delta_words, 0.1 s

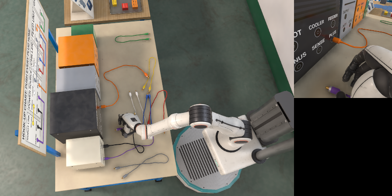R -136 1655 454, -45 88 -14, -29 0 96, 13, tips 24 42 155, 25 91 156, 9 61 105, -14 57 94, -30 56 84. Base. Camera 1683, 2 93 38, 100 -3 0

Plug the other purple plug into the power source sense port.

R left 12 down 19 near 4 ccw 1t500500500i500500500m500500500r500500500l501500499 B500500500
